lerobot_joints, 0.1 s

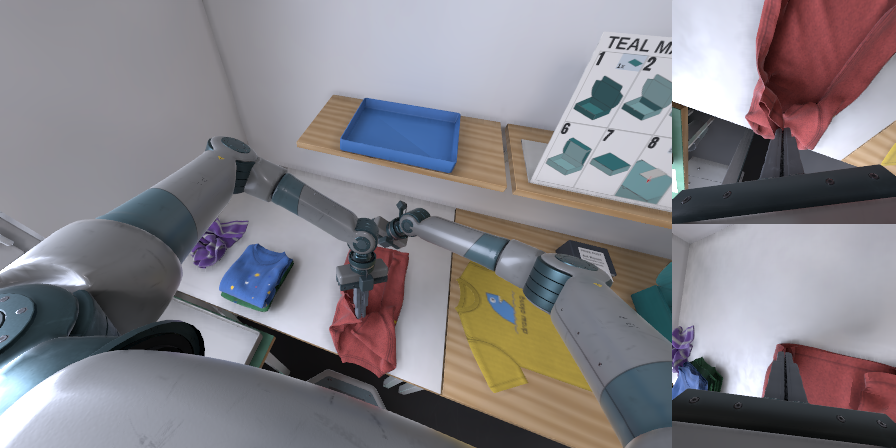R joints 59 15 -93 70 80 -39 50, 638 83 825, 10 55 -83, 6 -84 -54, 1. L joints 72 22 -113 107 88 -60 116, 371 29 875, -38 -14 -91, 53 -84 -9, 2. Torso joints 877. Base. Head 18 52. Camera 128 24 1594, 58 19 -79, 31 -95 0
{"right_j1.pos": 58.5, "right_j2.pos": 14.7, "right_j3.pos": -92.9, "right_j4.pos": 70.2, "right_j5.pos": 79.7, "right_j6.pos": -38.9, "right_j7.pos": 49.6, "right_grip.pos": 1, "left_j1.pos": 72.2, "left_j2.pos": 22.2, "left_j3.pos": -113.4, "left_j4.pos": 107.2, "left_j5.pos": 88.4, "left_j6.pos": -59.7, "left_j7.pos": 115.9, "left_grip.pos": 1, "t1.pos": 876.5, "forward.pos": 0.0, "left.pos": 0.0, "turn_left.pos": 0.0, "pan.pos": 18.1, "tilt.pos": 52.1}

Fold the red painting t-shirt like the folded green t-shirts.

{"right_j1.pos": 53.9, "right_j2.pos": 17.9, "right_j3.pos": -87.0, "right_j4.pos": 68.4, "right_j5.pos": 91.9, "right_j6.pos": -35.7, "right_j7.pos": 32.3, "right_grip.pos": 0, "left_j1.pos": 70.5, "left_j2.pos": 17.2, "left_j3.pos": -112.9, "left_j4.pos": 100.4, "left_j5.pos": 92.6, "left_j6.pos": -62.2, "left_j7.pos": 112.4, "left_grip.pos": 0, "t1.pos": 876.1, "forward.pos": 0.0, "left.pos": 0.0, "turn_left.pos": 0.0, "pan.pos": 18.1, "tilt.pos": 52.1}
